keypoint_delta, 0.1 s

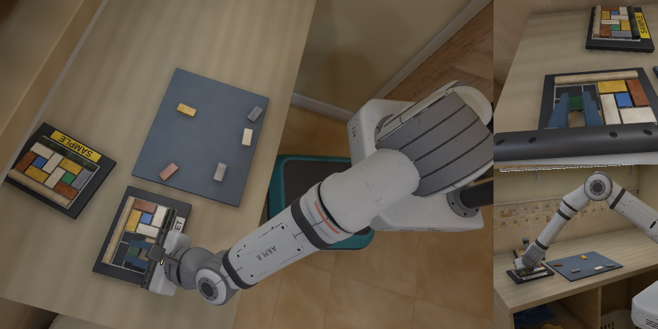R -120 698 36, -76 62 21, 26 -1 97, 20. Camera 733, 15 94 32, 99 -16 0

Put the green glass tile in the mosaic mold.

R501500500496501485503500514
